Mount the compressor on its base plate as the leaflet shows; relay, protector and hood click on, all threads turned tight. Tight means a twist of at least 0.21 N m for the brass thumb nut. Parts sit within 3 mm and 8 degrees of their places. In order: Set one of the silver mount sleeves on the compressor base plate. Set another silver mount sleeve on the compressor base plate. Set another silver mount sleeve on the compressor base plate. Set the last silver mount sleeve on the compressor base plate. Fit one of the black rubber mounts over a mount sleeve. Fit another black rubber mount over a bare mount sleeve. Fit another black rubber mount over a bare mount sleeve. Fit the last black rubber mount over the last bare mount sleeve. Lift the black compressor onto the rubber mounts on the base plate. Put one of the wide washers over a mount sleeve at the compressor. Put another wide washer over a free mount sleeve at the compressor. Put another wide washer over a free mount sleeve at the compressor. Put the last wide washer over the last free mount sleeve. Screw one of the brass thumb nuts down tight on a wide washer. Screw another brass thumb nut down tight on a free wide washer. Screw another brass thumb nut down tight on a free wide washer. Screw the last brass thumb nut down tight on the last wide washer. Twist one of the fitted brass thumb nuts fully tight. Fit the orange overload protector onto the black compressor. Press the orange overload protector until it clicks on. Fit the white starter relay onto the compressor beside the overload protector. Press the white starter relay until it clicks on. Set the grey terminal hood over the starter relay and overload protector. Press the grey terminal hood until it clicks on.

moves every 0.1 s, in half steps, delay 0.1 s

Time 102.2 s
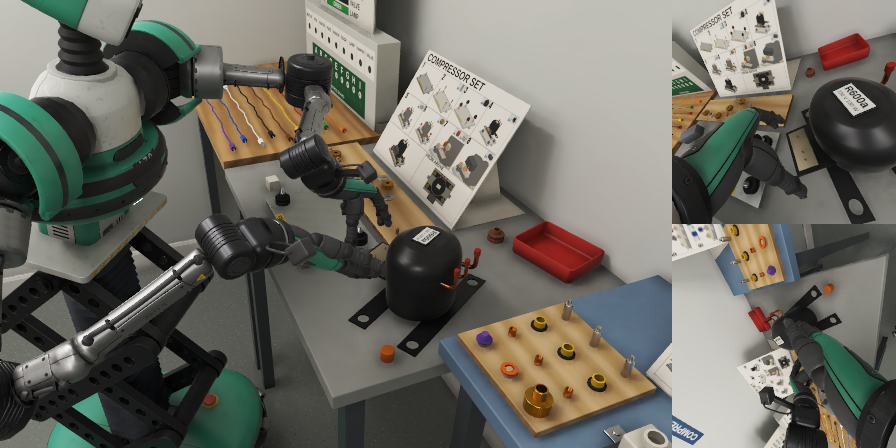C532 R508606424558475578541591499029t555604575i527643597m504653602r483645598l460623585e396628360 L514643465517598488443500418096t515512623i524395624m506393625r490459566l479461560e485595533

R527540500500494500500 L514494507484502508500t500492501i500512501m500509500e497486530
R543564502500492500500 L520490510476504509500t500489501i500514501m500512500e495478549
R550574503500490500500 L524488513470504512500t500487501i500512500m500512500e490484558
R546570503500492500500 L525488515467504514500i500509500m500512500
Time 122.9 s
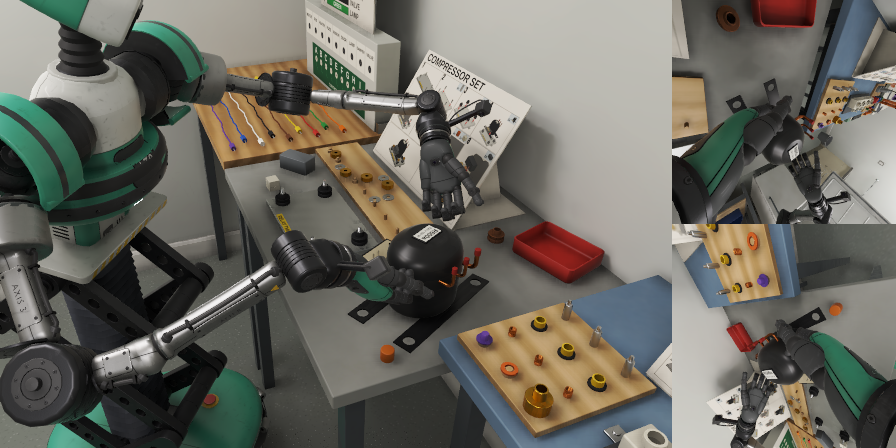C532 R526629430559501581526595480000t565596580i523580605m505584611r487578606l469568591e415631369 L549628472476500403463407509000t564404580i523420605m504415611r486422605l469431591e474610559

R506530508470510521500 L506532488534494484500
R508530507470510521500 L506532488534494484500
R509530509471508523500 L505532487533492482500
R509530509471508523500 L505532487533492482500e507478497
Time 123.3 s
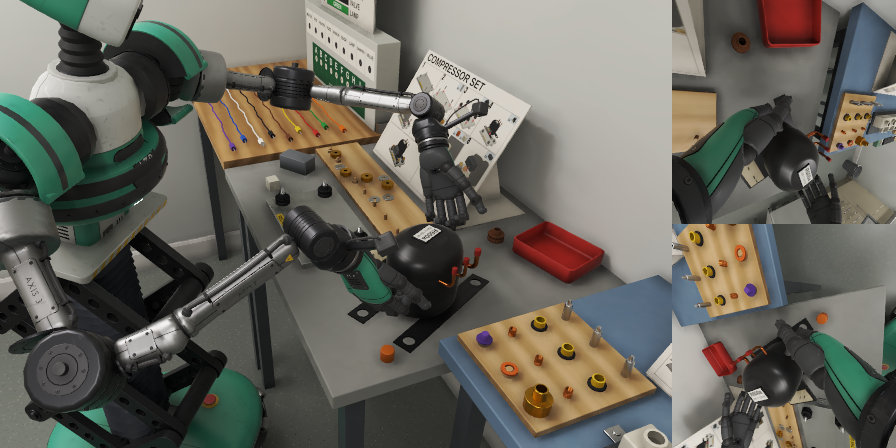C532 R528636431562523575512592462000t565596580i523580605m505584611r487578606l469568591e421629371 L550635470481523404454412488000t564404580i523420605m504415611r486422605l469431591e475608559

R507530510470508521500 L504532489532492484500
R507530510472510520500 L504530489532492484500
R506528508477508518500 L503528488529494486500
R505520506482506513500 L504520489522496490500
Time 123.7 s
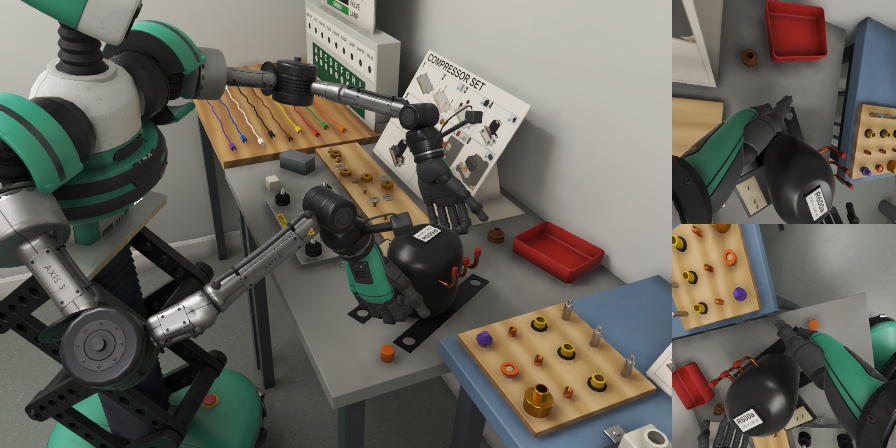C532 R529644432560549563494582443000t565596580i523580605m505584611r487578606l469568591e432624377 L552643467491548413445425464000t564404580i523420605m504415611r486422605l469431591e477604557

R504510503488504508500 L501512493513498494500
L499502498
hold
hold
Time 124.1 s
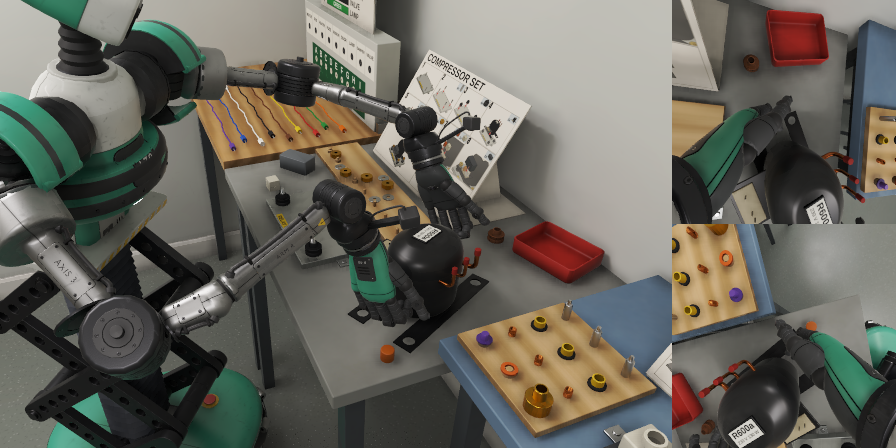C532 R530646433560554559490578438000t565596580i523580605m505584611r487578606l469568591e434623379 L552645467494553415443428460000t564404580i523420605m504415611r486422605l469431591e478603556

hold
R503508512495490494500 L493504490
R507514523489480490500e504496500 L486508480
R509514529492484493500 L482510476
R511506523496494497500 L484508476
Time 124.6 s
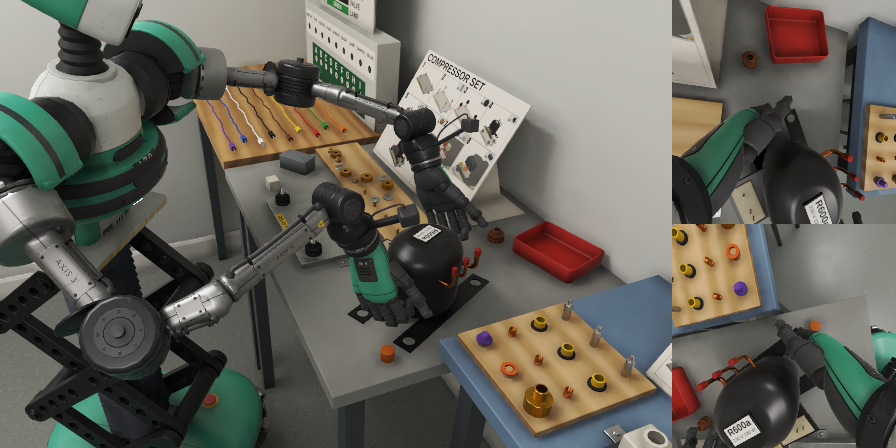C532 R530647435557554561497576435000t565596580i523580605m505584611r487578606l469568591e434623379 L551646465494553415443428460000t564404580i523420605m504415611r486422605l469431591e478604555

R510502522 L486504480
R510500517 L488500484
R507498514502500499500 L489496485
R505496515 L489496487498500501500
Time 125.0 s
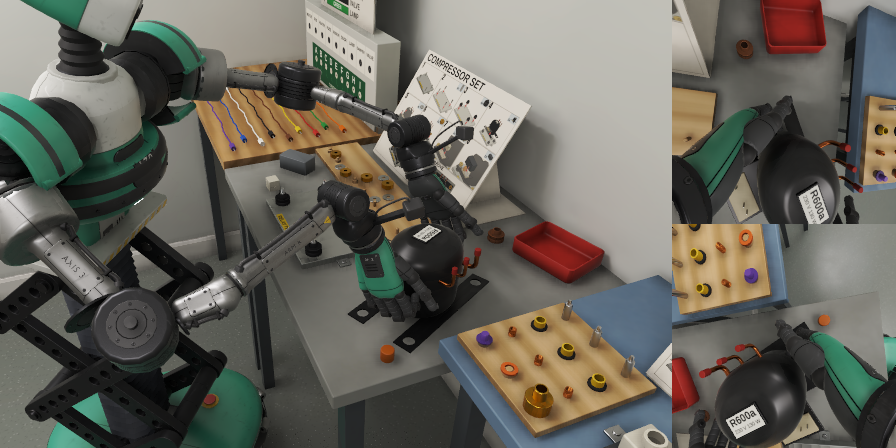C532 R533648439556555562499575434000t565596580i523580605m505585610r487578606l469568591e437623382 L548647460494553415443428460000t564404580i523420605m504415611r486422605l469431591e478605554

R504494518504500498500m500498502 L490496485496500502500
R505494520505500497500m500497502 L487496482495502503500m500503500r501502501
R505494524506498495500m500495502r499498500 L484496476495502503500r501503501
R506494526m500494503 L483496475m500505500r501505501
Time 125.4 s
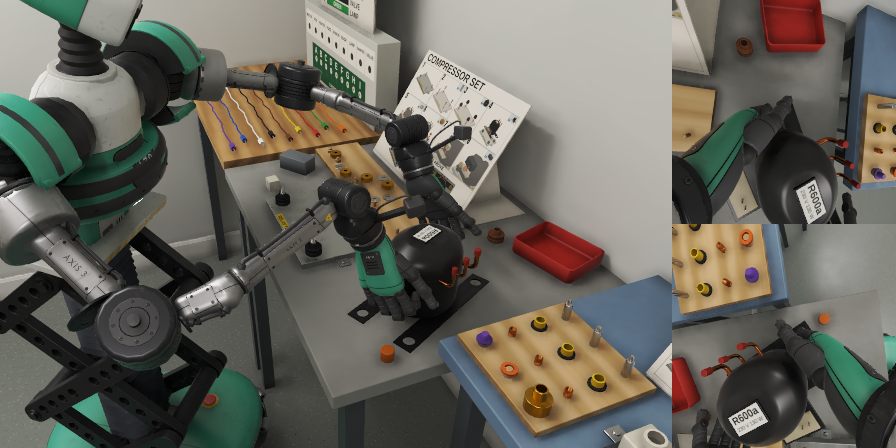C532 R533648440557555561499575434000t565596580i523580605m505588610r487580606l469568591e437623383 L547646460494553415443428459000t564404580i523420605m505412611r486418605l469431591e478605554

R507494528m500493503 L483496475495502503500m500507500
Rm500492503r500496500 Lm500508500r500508501
Rm500490503 Lm499509500
Ri501499500r500495500 Lm499510500r500509501
